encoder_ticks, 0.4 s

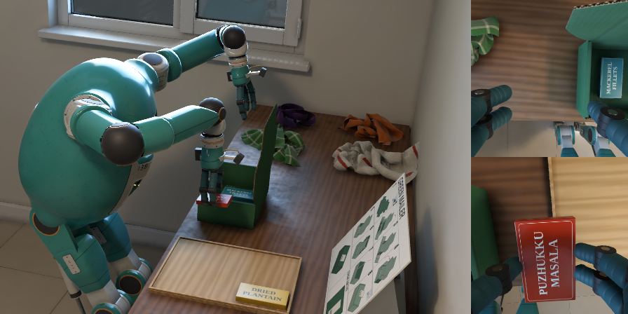R joints 106 81 -70 128 -82 88 -17, 412 -218 966, 9 -2 -100, -3 -100 2, 47, tips 0 -34 145, 12 30 146, -12 30 146. L joints 100 84 -45 132 -77 98 -16, 398 222 1053, 25 -1 -97, -1 -100 1, 72, tips 0 45 146, 12 -43 147, -12 -44 146. Torso joints 425. Base. Camera 771 -1723 1787, -18 89 -41, 97 23 7
3251,2972,1246,3500,1117,3047,1849,47,0,-34,145,12,30,146,-12,30,146,3186,3008,1533,3549,1168,3167,1862,72,0,45,146,12,-43,147,-12,-44,146,425,0,0,2048

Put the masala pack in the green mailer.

3303,2775,1242,3454,1098,3078,1996,32,0,-19,141,12,20,144,-12,20,144,3188,3009,1536,3549,1171,3168,1863,72,0,45,146,12,-44,146,-12,-44,146,425,0,0,2048
